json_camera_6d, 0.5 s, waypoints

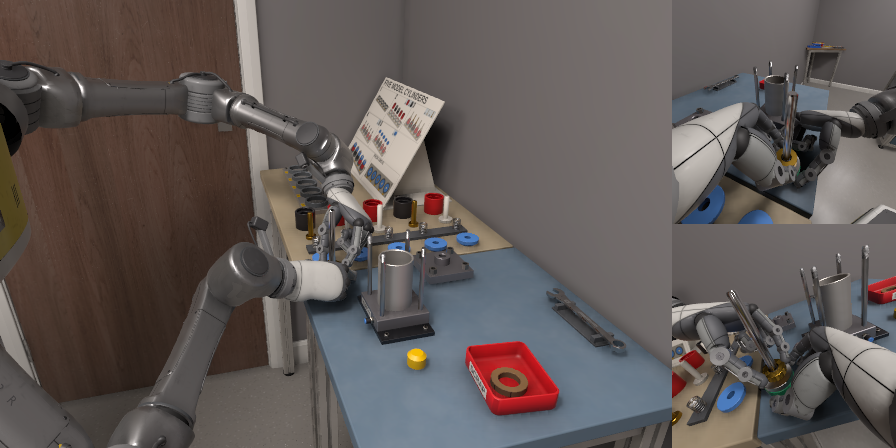R -7 104 939, 14 20 97, 99 5 -15, 26, tips 14 21 134, 17 78 135, 7 48 68, -11 47 60. L -6 72 930, -36 93 -11, -79 -24 57, 16, tips 15 -28 134, 17 -73 135, 7 -49 68, -11 -47 60. Base. Camera 500, -2 -91 -42
{"right": {"position": [-0.007, 0.104, 0.939], "rotation": [0.075, -0.979, 0.187, 0.988, 0.047, -0.150], "gripper": 0.026, "thumb": [0.014, 0.021, 0.134], "index": [0.017, 0.078, 0.135], "middle": [0.007, 0.048, 0.068], "ring": [-0.011, 0.047, 0.060]}, "left": {"position": [-0.006, 0.072, 0.930], "rotation": [-0.503, -0.289, -0.815, -0.786, -0.239, 0.570], "gripper": 0.016, "thumb": [0.015, -0.028, 0.134], "index": [0.017, -0.073, 0.135], "middle": [0.007, -0.049, 0.068], "ring": [-0.011, -0.047, 0.060]}, "base": [0.000, 0.000, 0.000]}

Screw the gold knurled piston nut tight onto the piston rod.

{"right": {"position": [-0.007, 0.105, 0.939], "rotation": [0.071, -0.979, 0.189, 0.988, 0.043, -0.149], "gripper": 0.011, "thumb": [0.017, 0.045, 0.128], "index": [0.020, 0.052, 0.128], "middle": [0.007, 0.048, 0.067], "ring": [-0.011, 0.047, 0.060]}, "left": {"position": [-0.006, 0.070, 0.928], "rotation": [-0.636, -0.349, -0.688, -0.611, -0.316, 0.725], "gripper": 0.002, "thumb": [0.016, -0.041, 0.131], "index": [0.018, -0.062, 0.132], "middle": [0.007, -0.048, 0.068], "ring": [-0.011, -0.046, 0.061]}, "base": [0.000, 0.000, 0.000]}
